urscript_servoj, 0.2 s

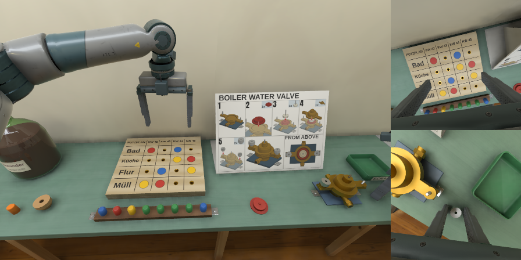R joints 100 79 -113 94 -89 78 -17, 513 -606 17, 0 0 -100, 52 -85 0, 40. L joints 104 27 -91 93 -78 94 -114, 625 114 209, 0 0 -100, 0 -100 0, 128. Torso joints 587. Base. Camera 141 2 564, 78 4 -62, 4 -100 0
servoj([1.7528, 1.3760, -1.9638, 1.6372, -1.5550, 1.3543, -0.2955]) # right
rq_move(176) # right
servoj([1.8120, 0.4783, -1.5931, 1.6201, -1.3537, 1.6485, -1.9928]) # left
rq_move(0) # left
set_torso([0.587])
set_base([0.000, 0.000, 0.0000])

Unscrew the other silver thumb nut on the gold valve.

servoj([1.7772, 1.3875, -1.9441, 1.6511, -1.5530, 1.3906, -0.1229]) # right
servoj([1.8123, 0.4791, -1.5929, 1.6215, -1.3537, 1.6483, -1.9921]) # left
set_base([0.000, 0.000, 0.0004])
